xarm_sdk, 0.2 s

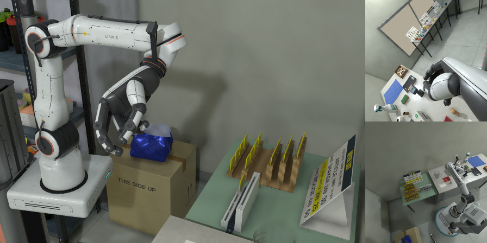R 447 -371 1414, 36 -80 -48, -92 -22 -33, 4, tips 27 82 165, 30 113 178, 6 102 178, -14 54 83, -24 38 113. Base. Camera 678 -1061 1849, -15 87 -48, 99 17 1
arm.set_servo_cartesian([447.5, -371.3, 1414.2, -145.5, -54.4, -106.0])
arm.set_gripper_position(24)
arm.move_thumb(27.0, 82.3, 164.9)
arm.move_index(30.1, 112.7, 177.8)
arm.move_middle(5.8, 102.0, 178.3)
arm.move_ring(-14.1, 53.7, 82.9)
arm.move_little(-24.2, 38.2, 112.6)
base.move(0.0, 0.0, 0.0)

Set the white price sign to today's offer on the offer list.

arm.set_servo_cartesian([473.5, -356.5, 1389.7, -153.5, -51.3, -92.5])
arm.set_gripper_position(23)
arm.move_thumb(27.0, 82.4, 164.8)
arm.move_ring(-14.2, 53.2, 84.0)
arm.move_little(-22.1, 38.2, 110.2)
base.move(0.2, 0.0, 0.0)
